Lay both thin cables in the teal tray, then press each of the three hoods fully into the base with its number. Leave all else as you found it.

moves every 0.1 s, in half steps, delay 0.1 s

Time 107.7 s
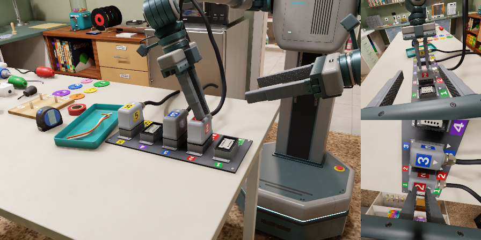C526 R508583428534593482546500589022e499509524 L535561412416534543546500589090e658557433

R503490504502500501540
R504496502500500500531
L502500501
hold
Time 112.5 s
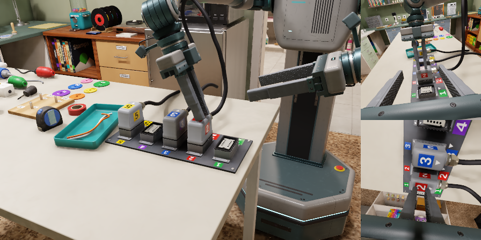C526 R508583426535592481546501589019e501512522 L536560412416534543545500589090e658557433

R496548509
R496538509
R496524509
R497494512
R493458514
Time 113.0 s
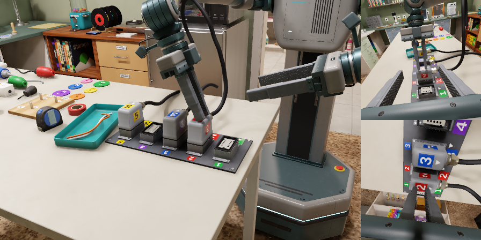C526 R508583426534592482546501589019e501512522 L535560412416534543545500589090e658557433

R481420526e498448517
R468386538
R450384558497500501500
R433404574496500500510 L503496504
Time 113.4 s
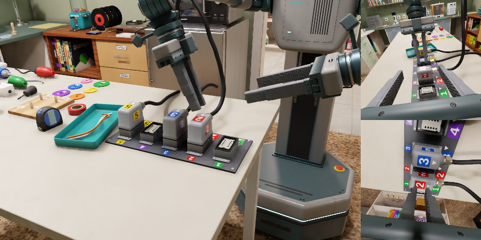C526 R504572430533593482546500589020e498502527 L535560412416534543546500589090e659557433

R415434588492500498500
R406456599487500496528
R402472606482500496500 L499500502
R402478611480500495528
